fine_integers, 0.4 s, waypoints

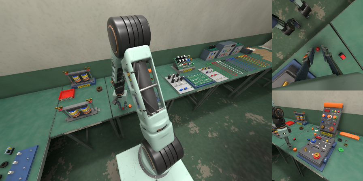R 437 49 31, -1 0 -100, 46 89 0, 30. Base. Camera -5 105 681, 64 -26 -72, -37 -93 0
43658,4871,3080,-7389,-30433,-10,3026,0,0,0

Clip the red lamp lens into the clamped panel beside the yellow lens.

43662,4873,3091,-7390,-30435,-12,30,1,0,0
